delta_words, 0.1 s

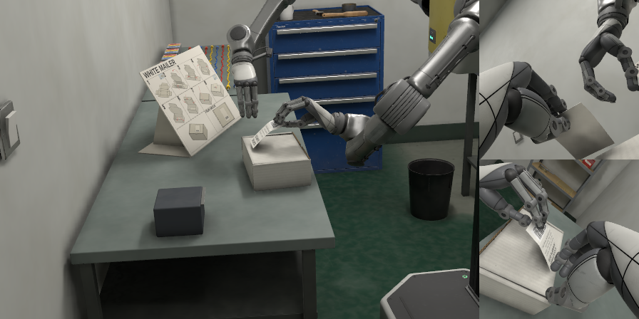R 1 549 1850, 1 99 -13, 3 -13 -99, 24, tips 15 31 134, 24 71 136, 6 71 136, -11 71 132. L 78 555 1758, -95 30 -12, 30 95 4, 0, tips 18 -44 133, 24 -56 135, 7 -58 135, -11 -56 130. Base. Camera 1580, -2 35 94, 100 6 0

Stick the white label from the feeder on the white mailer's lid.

R right 9 down 3 near 41 tipaway 3 ccw 2 close 1t500500500i500500500m500500500 L right 9 down 14 tipright 3t495492497i499504499m500502499 B500500500
